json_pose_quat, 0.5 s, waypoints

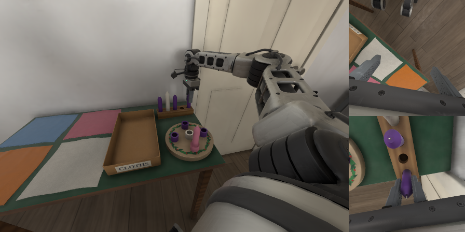R 465 -506 822, 0 0 -100, 88 -47 0, 21. L 366 170 1005, 0 0 -100, 0 100 0, 110. Base. Head -43 36. Camera 104 -60 1117, 60 -55 -58, -68 -73 0
{"right": {"position": [0.465, -0.506, 0.822], "rotation": [0.001, 0.859, 0.513, -0.002], "gripper": 0.021}, "left": {"position": [0.366, 0.170, 1.005], "rotation": [0.001, 0.000, 1.000, 0.000], "gripper": 0.110}, "base": [0.000, 0.000, 0.000], "head": [-0.749, 0.620]}

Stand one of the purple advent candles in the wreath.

{"right": {"position": [0.456, -0.501, 0.892], "rotation": [0.001, 0.859, 0.513, -0.001], "gripper": 0.015}, "head": [-0.747, 0.622]}
